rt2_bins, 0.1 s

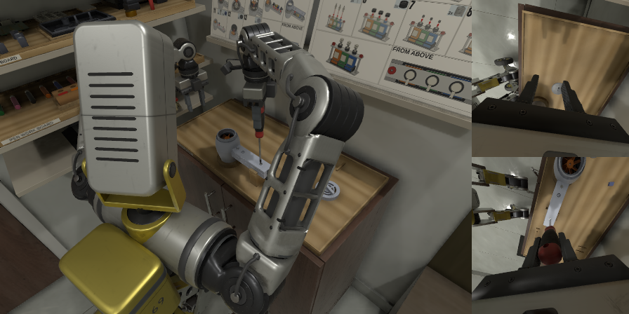R 408 -24 265, 0 0 -100, 95 31 0, 33. L 513 314 160, 0 0 -100, 96 -30 0, 45. Base. Camera -110 -346 683, 58 47 -67, 56 -82 -9

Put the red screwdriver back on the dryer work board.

0 128 128 131 128 129 130 213 128 128 128 128 128 128 150 128 128 128
